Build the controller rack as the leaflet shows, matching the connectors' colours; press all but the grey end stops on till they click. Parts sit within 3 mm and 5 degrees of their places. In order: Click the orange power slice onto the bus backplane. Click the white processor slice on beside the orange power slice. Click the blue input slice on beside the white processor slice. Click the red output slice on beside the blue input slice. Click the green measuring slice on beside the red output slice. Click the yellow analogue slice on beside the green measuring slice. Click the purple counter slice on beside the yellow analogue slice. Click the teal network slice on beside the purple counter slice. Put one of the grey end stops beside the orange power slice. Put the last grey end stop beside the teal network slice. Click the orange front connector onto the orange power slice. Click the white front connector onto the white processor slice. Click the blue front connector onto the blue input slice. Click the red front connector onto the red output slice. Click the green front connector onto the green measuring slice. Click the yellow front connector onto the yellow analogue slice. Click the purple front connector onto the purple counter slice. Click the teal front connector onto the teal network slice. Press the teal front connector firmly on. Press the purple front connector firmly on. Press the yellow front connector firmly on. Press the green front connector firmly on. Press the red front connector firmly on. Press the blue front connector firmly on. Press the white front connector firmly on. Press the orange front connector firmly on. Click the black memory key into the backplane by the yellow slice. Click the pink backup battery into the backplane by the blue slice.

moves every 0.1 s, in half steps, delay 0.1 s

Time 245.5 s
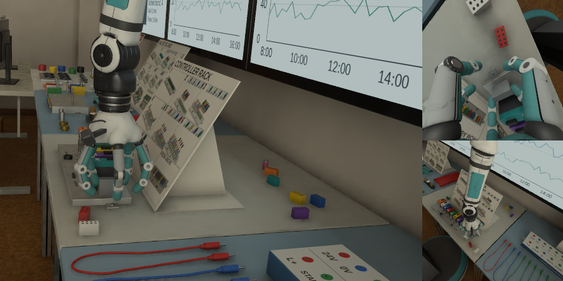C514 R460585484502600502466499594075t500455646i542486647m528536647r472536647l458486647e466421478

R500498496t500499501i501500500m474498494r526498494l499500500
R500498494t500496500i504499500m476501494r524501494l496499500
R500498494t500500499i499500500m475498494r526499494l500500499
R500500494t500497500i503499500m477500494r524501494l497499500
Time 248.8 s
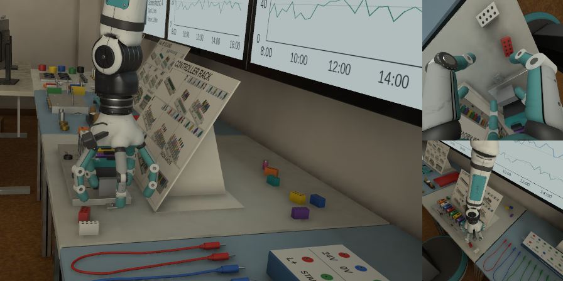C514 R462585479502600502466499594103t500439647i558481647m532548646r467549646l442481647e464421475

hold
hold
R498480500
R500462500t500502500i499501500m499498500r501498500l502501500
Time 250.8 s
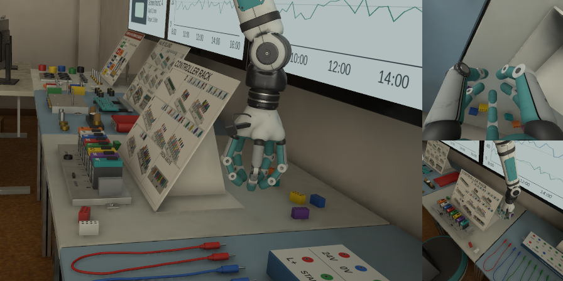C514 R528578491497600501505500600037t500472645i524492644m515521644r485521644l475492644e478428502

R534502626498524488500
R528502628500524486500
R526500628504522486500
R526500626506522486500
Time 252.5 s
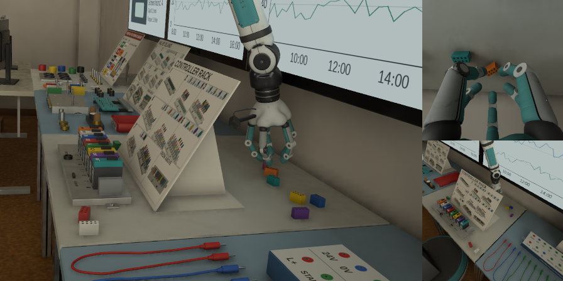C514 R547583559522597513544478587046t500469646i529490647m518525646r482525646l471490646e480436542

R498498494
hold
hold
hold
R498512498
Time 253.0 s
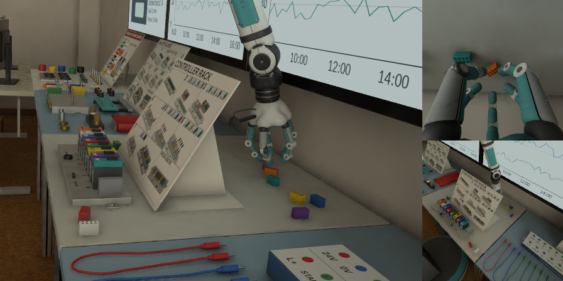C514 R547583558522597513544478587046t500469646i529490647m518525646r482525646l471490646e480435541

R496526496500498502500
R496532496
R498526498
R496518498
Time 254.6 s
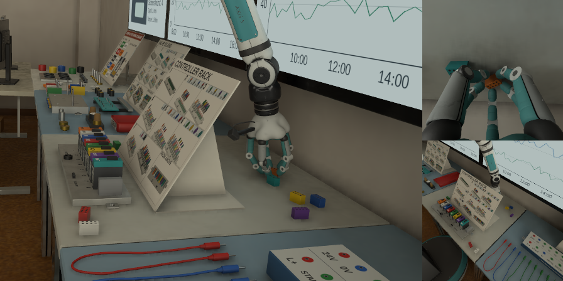C514 R547591558521597513543479588030t500478646i522493648m514519647r486519646l477493647e479444541

Rt500504500m499500500r502498500
Rt500504501m500501500r500501500
Rt500504501
Rt500504500
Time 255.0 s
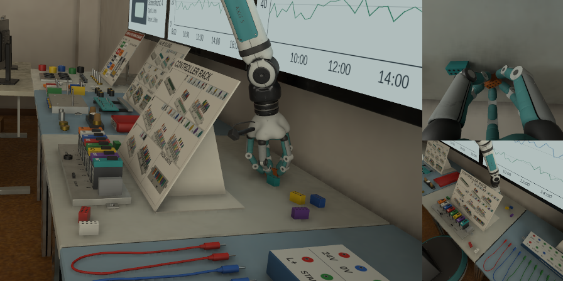C514 R547591558521597513543479588025t500482647i523493647m513518647r487518647l476492647e479444541

Rt500506500
Rt500506500
Rt500505500
Rt500504498i494501498m496494498r503495498l506501498
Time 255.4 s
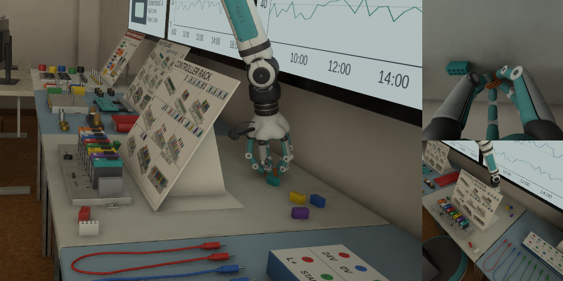C514 R547591558521597513543479588022t500488647i523493647m513518647r487519647l476493647e479444541

Rt500511493i483505492m490485491r510485491l516505492
Rt500518487i474508484m484476483r516476483l526508485
Rt500520486i473509482m483476481r517475481l527509483
Rt500519486m484477482r515476482l526510483
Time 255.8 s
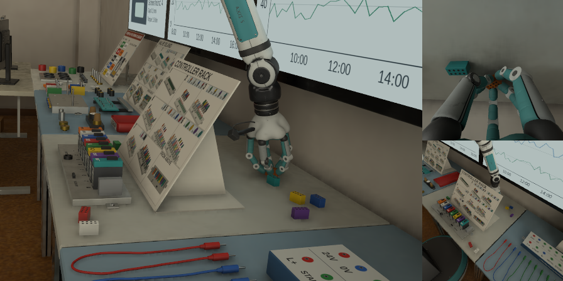C514 R547591558521597513543479588017t500490646i520494646m510516646r490517646l480493646e479444541

R498492498t500516489i477508485m487480485r512478485l521509486
R498484498t500512492i483507490m490484489r509481489l502509498
R498474500m491483489r509481488
R498470500t500513492l502510498
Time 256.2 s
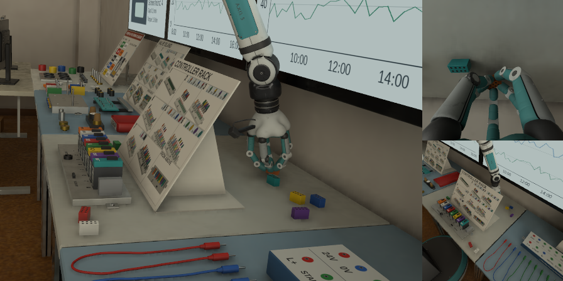C514 R547589558521597513543479588017t500490646i519493645m510515646r490518646l487492643e479442541

R498478498l503511497
hold
R498498498i484508490r509480487l502512496
hold
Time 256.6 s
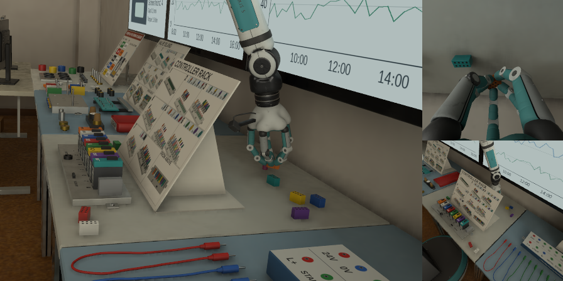C514 R547585558521597513543479588017t500490646i519493645m510515646r490518646l487492643e480438541

R496496502t501513491m492482488l501514497
R484488508498500502500
R468480520498500504500
R445480545496500508500
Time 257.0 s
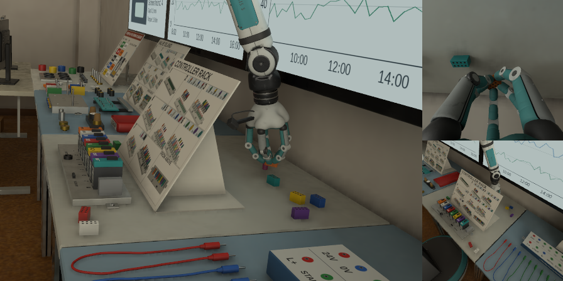C514 R545584559520597512543480588017t500490645i518493645m510515645r490518646l486492643e480437542

R427482569492500512500t501513491i485509490r509478486l500515497
R417488587488500514500t501513492m492482488
R413494593488500516500t501513492i485510490m492481488
R411498595492500516500t501513492r508477486l501515497
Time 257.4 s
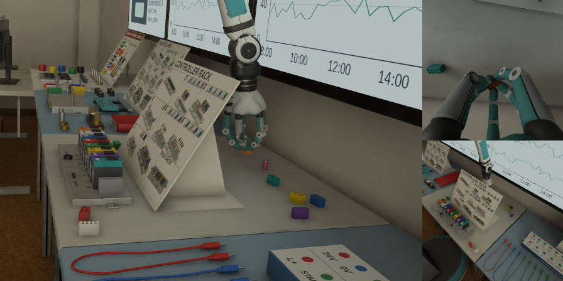C514 R529581575512599506545490589017t500490645i518493645m510515645r490518646l486492643e477429554

R411498597496500514500t501515491i483511489m491479486r510475484l502517496
R409498595496500510500t501517489i480512487m489477484r511473481l504519494
R409496591496498508500t501519487i478512484m488475481r513470478l506520492
R403494583498494508500t502516489i481512487m490477484r511472481l504519494
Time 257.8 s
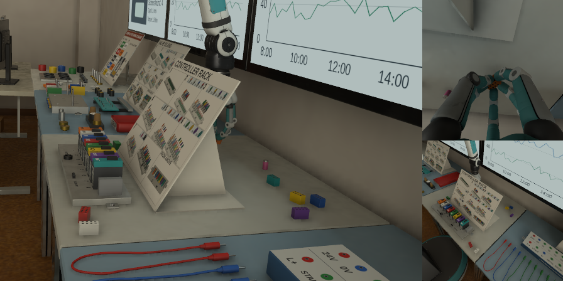C514 R508581596503600501545498589016t500490645i518493645m510515645r490518646l486492643e470426571

R397490571498490508500t502517488i479512485m489475482r511471480l505521493
R391482545500484504500t502516490i482512488m490478485r509474483l503519494
R386474517502476500500t502518488i480513485m489476482r510471480l505521492
R380468488502472498500t502518487i478513484m488474481r511470479l506521492
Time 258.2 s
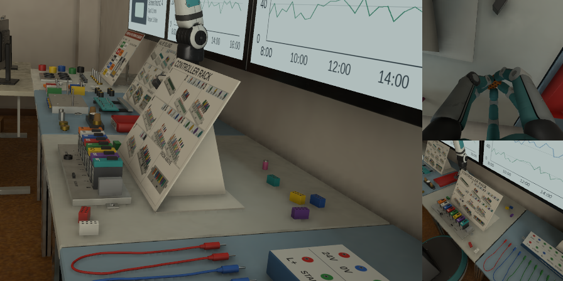C514 R485578610500600499536501593016t500490645i518493645m510515645r490518646l486492643e460421585

R378464468504472498500t502516489i481513487m490477484r509472482l504519494
R383462453506478496500t502514490i484512489m492479486r507474484l502517495
R389464441506482496500t502516490i483513488m491478485r508473483l503519494
R401468425506480494500t502514490i484513489m492479486r507473483l502517495
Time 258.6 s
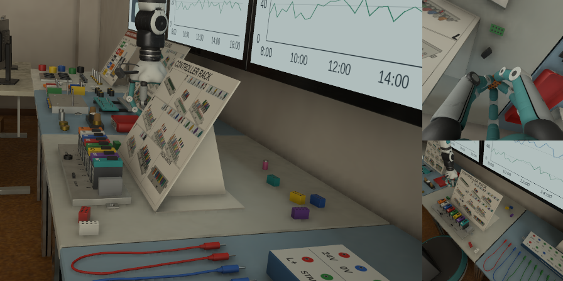C514 R459571602503600503518497598016t500490645i518494645m510515645r490518646l486492643e451408591

R411472411508476492500t502513492i487512491m494481488r506474485l501515496
R423480399512470492500t502513492
R435486395516466490500t502513492
R447496405516470490500t502515490i484513488m492478486r508472482l503518495
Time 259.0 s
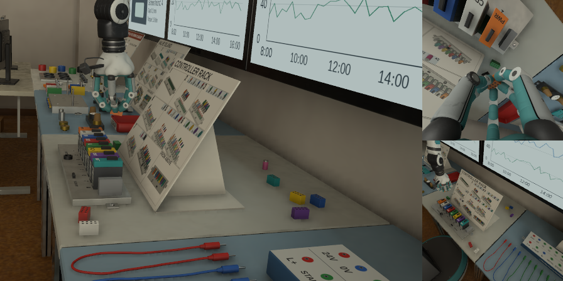C514 R441565582507599511497489599017t500490645i518494645m510515645r489518646l486492643e449403591

R459506423512476490500t502517489i481514487m490476484r509470480l504520494
R473512450508482492500t502519486i479514484m489474481r511468477l506521491
R482514470504490494500t503519487r510469479l506522492
R490510484502496496500t503514491i486513490m494480488r505474485l502516496
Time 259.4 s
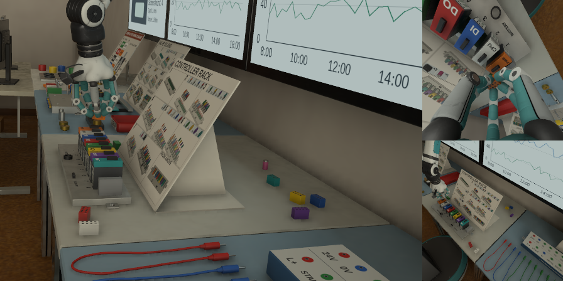C514 R434567568511597521479481596016t500490645i518494644m510515645r490518646l486492643e460413583

Rt503513492i487513491r504475486l501516496
Rt503513492
Rt503513492r506474484
Rt503513491
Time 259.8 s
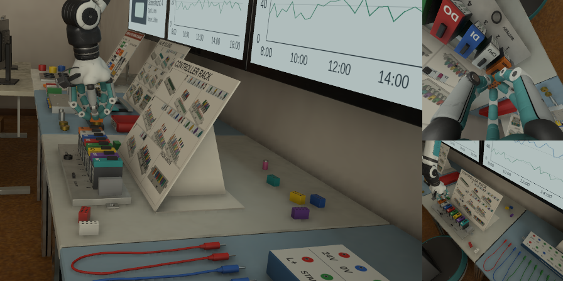C514 R433568567512597522478481596017t500490645i518495645m510515645r489518646l486492643e462417582

Rt503514491i486511491m495480488
Rt503514491
Rt503514491r506474485
R500500498t503514491
R500506500496504498500t503514491
R500510502492508494500t503514491
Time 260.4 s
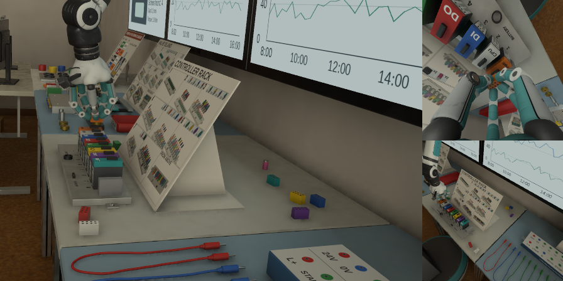C514 R433568567512597521478482596017t500490645i518495645m511515645r489518645l486492643e462417582

R498510504t503514491
R498508500t503514491i486510491
R500506496t503514491
R500506496t503514491m495479488
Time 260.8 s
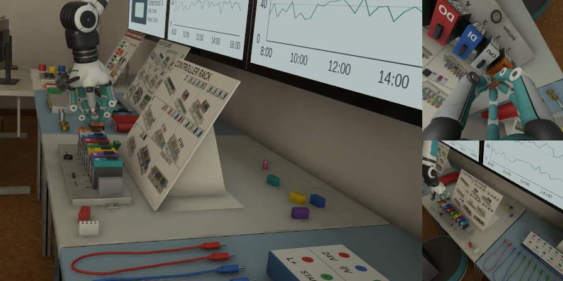C514 R433571568515597518481485597017t500490645i518495645m511515645r489518645l486492643e457419588

R498508498t503514491
R498508498t503516490i483511489m494477486r507472482l503519495
R498508498t503518488i481511487m492475484r509470480l504521493
Rt504519486i479511485m491473481r510469478l506522491
